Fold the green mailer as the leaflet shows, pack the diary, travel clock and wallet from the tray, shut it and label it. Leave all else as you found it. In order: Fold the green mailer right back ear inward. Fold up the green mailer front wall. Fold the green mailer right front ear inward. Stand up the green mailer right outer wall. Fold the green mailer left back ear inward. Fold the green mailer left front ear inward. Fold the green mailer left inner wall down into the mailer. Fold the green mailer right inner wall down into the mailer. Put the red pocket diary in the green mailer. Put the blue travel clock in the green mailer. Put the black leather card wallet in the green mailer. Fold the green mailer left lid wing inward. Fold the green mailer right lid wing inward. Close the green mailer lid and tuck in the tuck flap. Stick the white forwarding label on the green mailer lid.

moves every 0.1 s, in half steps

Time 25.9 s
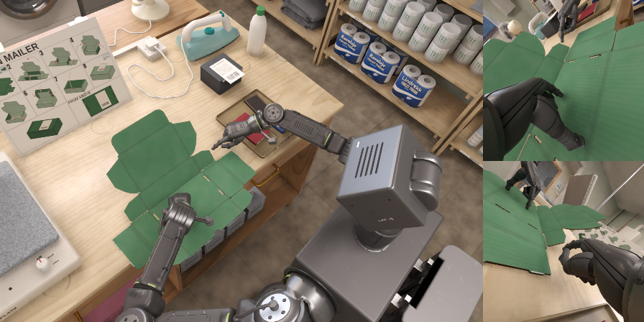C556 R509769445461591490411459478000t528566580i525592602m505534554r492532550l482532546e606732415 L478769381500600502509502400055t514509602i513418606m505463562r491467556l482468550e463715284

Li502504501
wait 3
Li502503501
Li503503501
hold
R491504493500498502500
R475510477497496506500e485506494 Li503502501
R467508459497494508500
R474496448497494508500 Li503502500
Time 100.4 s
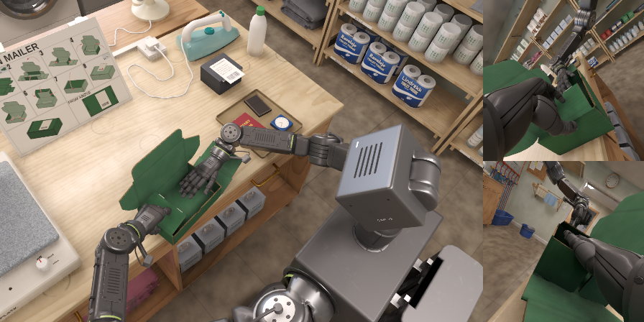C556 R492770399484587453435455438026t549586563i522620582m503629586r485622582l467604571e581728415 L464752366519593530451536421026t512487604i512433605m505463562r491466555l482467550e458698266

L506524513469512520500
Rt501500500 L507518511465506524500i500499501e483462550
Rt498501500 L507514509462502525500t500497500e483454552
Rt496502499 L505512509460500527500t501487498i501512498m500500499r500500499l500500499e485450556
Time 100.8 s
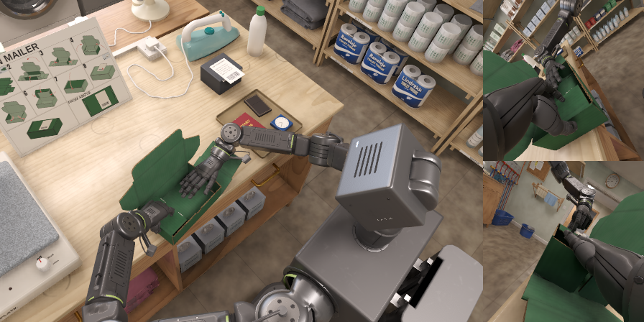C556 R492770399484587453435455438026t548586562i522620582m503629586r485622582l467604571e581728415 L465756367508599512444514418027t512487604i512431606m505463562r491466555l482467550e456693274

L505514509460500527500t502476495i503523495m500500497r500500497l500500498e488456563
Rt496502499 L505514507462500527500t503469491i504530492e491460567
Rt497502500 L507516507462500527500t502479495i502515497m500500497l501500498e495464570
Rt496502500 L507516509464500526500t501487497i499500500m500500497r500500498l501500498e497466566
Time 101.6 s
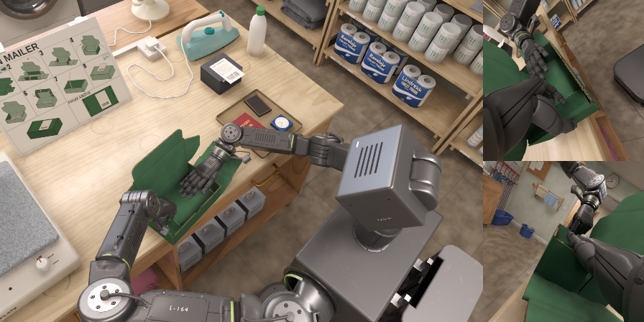C556 R492770399484587453436455438023t542589562i522620582m503629586r485622582l467604571e581728415 L464759367487597482446477419021t513485605i513439605m505463556r492467550l482467545e454683289

Lt500499500i500496501m500499500r500499499l500499500
Rt499500500 L504502502i500496500m500500502r500499501
Lt500499500m500500503l500500502
Li500497500r500500502
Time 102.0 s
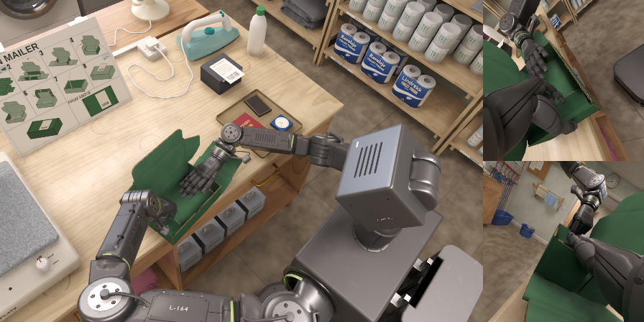C556 R492770399484587453435455438023t540589562i522620582m503629586r485622582l467604571e581728415 L465759367487597482445477419025t513486605i513435605m505463557r492466551l482466546e454683289

Lm500500502r500500502l500501502
Lt500499499m500500502r500500502
Rt501500500 Lt500499500l500500502
L502504500498500502500t500494500i500503500l501500501
L500510498493500505500t500492499i500506499m500500498r500500499l501499499
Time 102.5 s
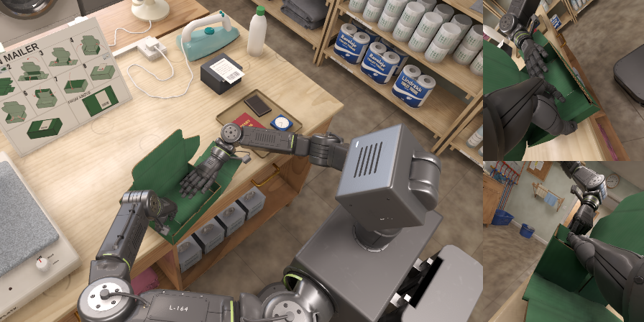C556 R492770399484587453436455438023t540589562i522620582m503629586r485622582l467604571e581728415 L465759367487597481445477419025t512486605i513434605m505463560r492466553l482467548e454683289

L500516498487500508500t500491499i500507499r500500498
L498520498485500510500t500491498i500507499m500500497l500500498
L498522498485500510500t501492499m500500497r500500498l500500498
Rt500500501 L498522498485500510500t501492499r500500498
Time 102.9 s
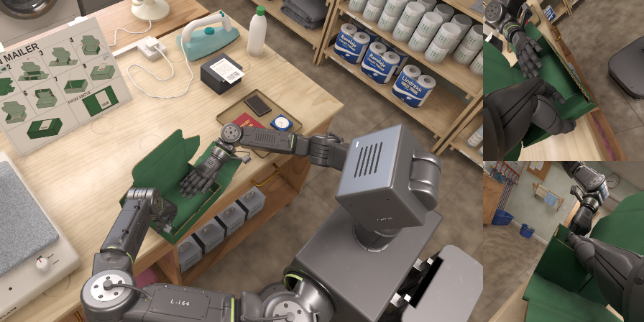C556 R492770399484587453436455438023t541589562i522620582m503629586r485622582l467604571e581728415 L464762366482595474447469421019t512483604i513439604m505463556r492466551l482466546e455683293

L498518498487500508500t501492499m500500498l500500498
Lr500499498l500499499
L502508500
Rt501499500 L502506500498502502500
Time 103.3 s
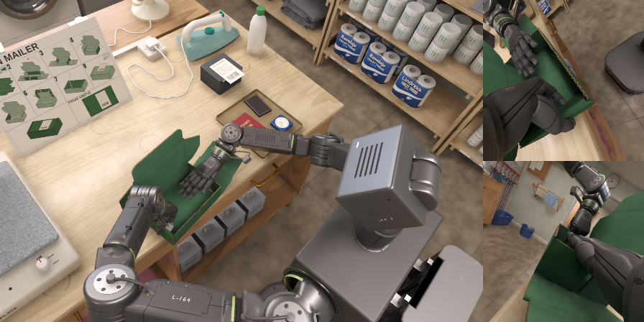C556 R492770399484587453436455438023t541589562i522620582m503629586r485622582l467604571e581728415 L464763366479593470448464423017t513481604i513441604m505463554r492465549l482465544e455683296

Rt502499500
Rt503498500
hold
Rt501499500 Lt501488498i501506499
Rt503499501 L502502500500500500500t502476493i503519495m500500501
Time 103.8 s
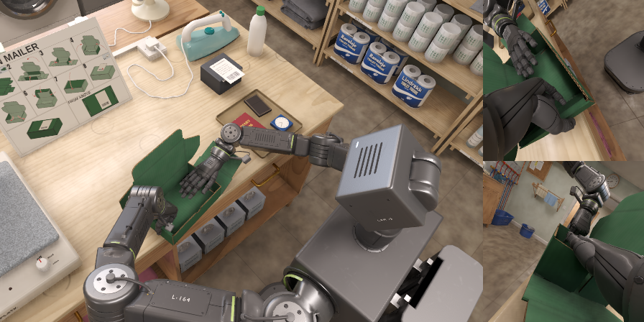C556 R492770399484587453436455438024t542588562i522620582m503629586r485622582l467604571e581728415 L464763366479593470447463423016t513481604i513441604m505463554r492465549l482465544e455683296

L500502498502500498500t504464484i505530487m500499500
L500502498502500496500t504465484i505530486m500499499l500500499
Rt500500499 L501500496504500497500t504464483i505533484r499499499
Rt499501499 L500500498504498497500t504465483i505528486
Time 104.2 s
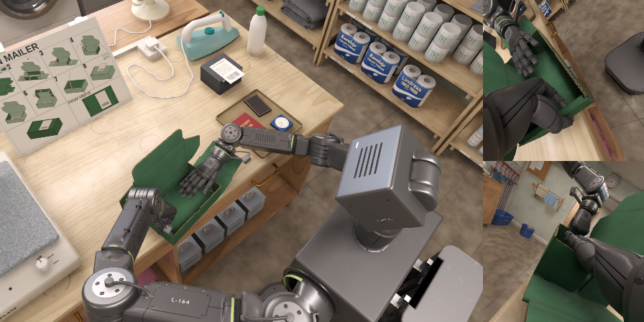C556 R492770399484587453436455438024t545587563i522620582m503629586r485622582l467604571e581728415 L463763365480594472447466423004t513474603i514453601m505462554r492465548l482465544e455683294

L502498500506500497500t505464481i504521489m500500499
L502496500509500493500t505465481i504520489r500500499
Rt499500500 L500496498511500491500
Rt499500500 L500496498515500490500
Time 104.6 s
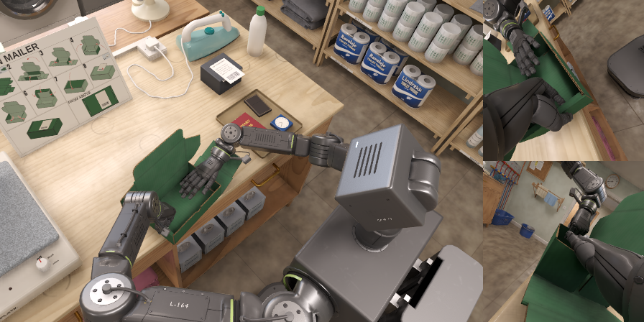C556 R492770399484587453436455438023t543588562i522620582m503629586r485622582l467604571e581728415 L463763365483596476446470421000t513471603i514455602m505461554r491464547l482465543e454684291

L500496498518500488500
L499494496518500486500
L499494496520500486500
L499494496522498485500t506465479i504519489m500502500l500499499
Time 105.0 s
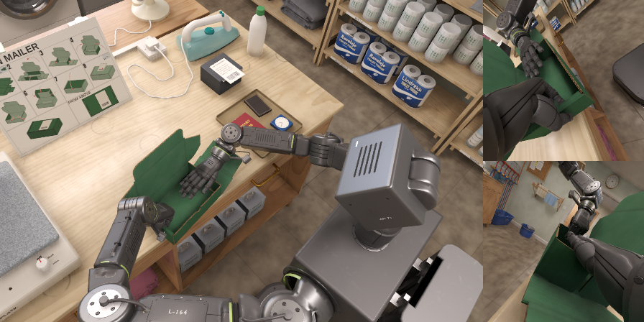C556 R492770399484587454436455438023t542589562i522620582m503629586r485622582l467604571e581728415 L463763365489598484444481420001t513472603i514456601m505459555r491464547l482465543e454686286

L499494496526498483500m500502500
Rt500500501 L499494496529498480500i504518490m500502500
L498494498531498480500m500502500
L498496498531498480500i504517490m500502500
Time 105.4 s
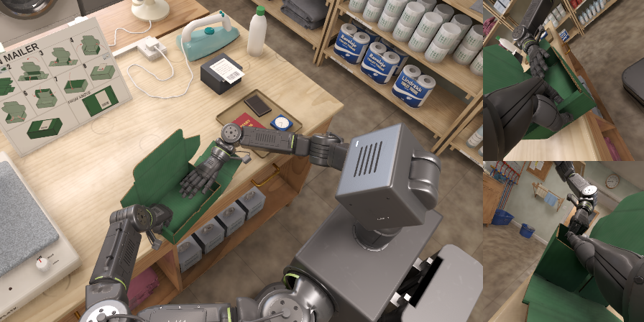C556 R492770399484587454436455438023t542589562i522620582m503629586r485622582l467604571e581728415 L464762365498600497443496418003t513473603i515458602m505457557r491464547l481464542e455690280

Rt500499500 L498500498529498482500t506464480m500502500
Rt499500500 L500510500520498484500m500502500e507526479
Rt501499500e494498501 L500520500513498490500i503515490e505522493
Rt501500500 L502528502t506463479i503515491
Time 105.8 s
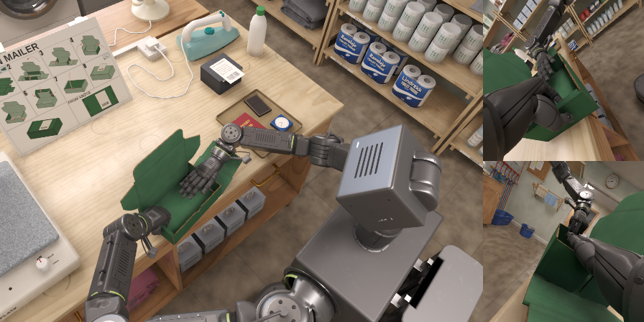C556 R492770399484587453436455438023t541589562i522620582m503629586r485622582l467604571e581728415 L464762365505600508443510418004t513474604i515458601m505456558r491464547l481464542e456693276

L502536502
Lt505463480i504519487
hold
hold
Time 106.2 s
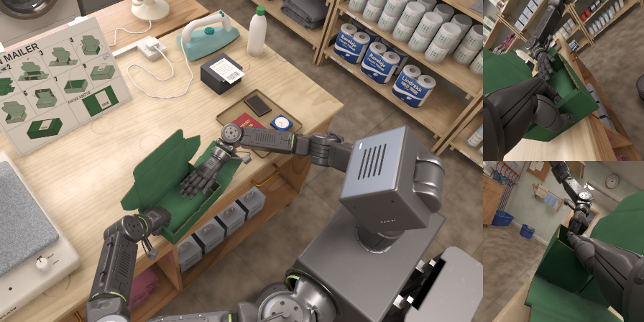C556 R492770399485587453436455438023t541589562i522620582m503629586r485622582l467604571e580727416 L464762365504599510444510418005t513475604i515459601m505456558r491464546l481464542e456693276

hold
Lr500500501
hold
hold
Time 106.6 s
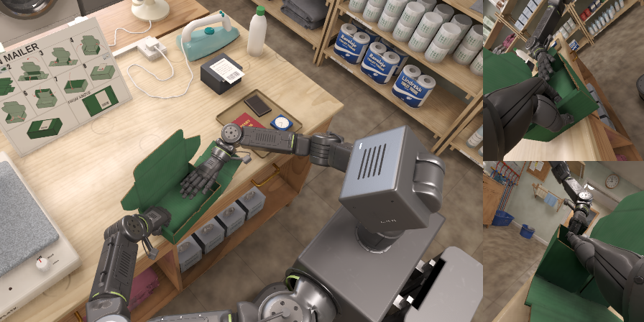C556 R492770399485587453436455438023t541589562i522620582m503629586r485622582l467604571e580728416 L464762365504599510444510418005t513475604i515459601m505456558r491463546l481464542e456693276

R505484509 L500524500t504468485i503514491
R512456518500502500500 L502516500499500494500t501487496i501506497m500501500
R520428533508506499500 L502508500t500501500i500499500m500500501r500500501
R528410546518510498500t503499500 L504498502499500496500t500501500i500499500m500500501r500500501
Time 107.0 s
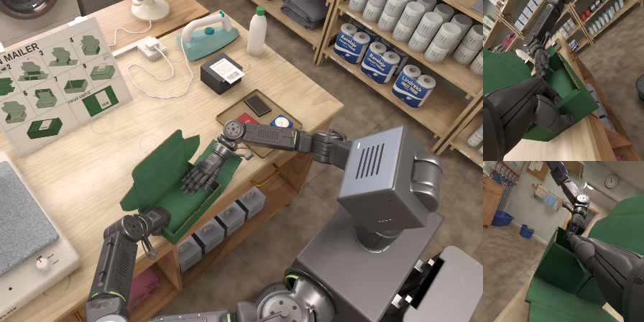C556 R494765401484587454435456438023t542589562i522620582m503629586r485622582l467604571e584726418 L464762365505599509444510418007t513477604i515459601m505456558r491464545l481464542e456693276

R535402557529514498500t504499500 L504488502t500501500i500498500
R542398564534518498500t504499500 L504476502498500500500
R544396566538520499500e568428553 L504460501496500501500t500503499i499495501m500501500l500500501
R544400564538520499500 L506446503494500503500t500504500i499490503m500503501r500501503
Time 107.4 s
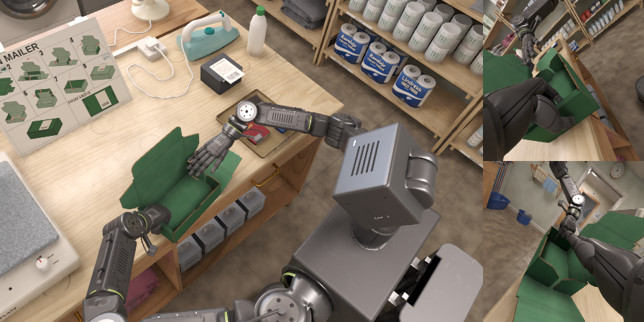C556 R499750412482594471429467438024t546588562i522620582m503629586r485622582l467604571e595717427 L464760366505600508444509418010t513479604i515456601m505456559r491464547l481464542e455692276

R535428545529514498500 L508436513491498505500t500508500i498483503m500505503l501502503
R519460525 L510436530489496507500t500511501i499478503m500503502r500502506l501502505e492454533
L518456561489492507500t500514501i499477502m500503502r500501503l500501503
L523486584491490505500t500512500i499483501m500503501l501502503
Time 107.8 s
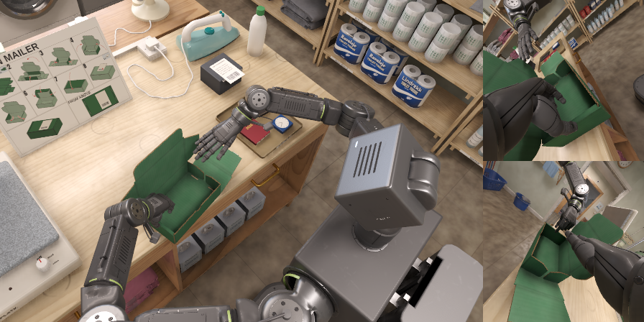C556 R503741418482597484425476439024t546587562i522620582m503629586r485622582l467604571e600711431 L465750370502600503445503417031t513490605i513432605m505461561r492466552l482466547e454686280

L524530580494490503500r500500502l501501502
L521568559498492502500l501501502
L514590532500494502500i500499500
L506596513r500500502l500500501e512546534
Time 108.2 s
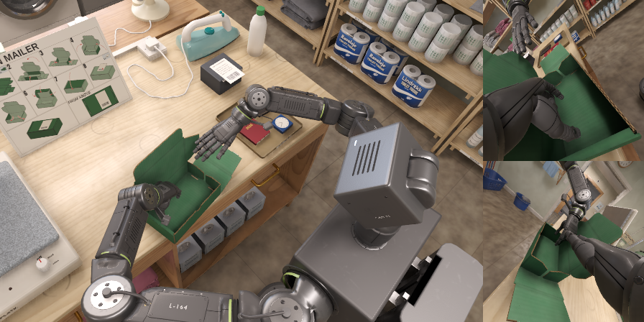C556 R503741418482597484425476439024t546587562i522620582m503629586r485622582l467604571e600710431 L468758381501600500449500414042t513498604i512424606m505463562r492466554l482468549e455689292

L502586502e511542524
L502570498l500500501
L502544498
L502522498
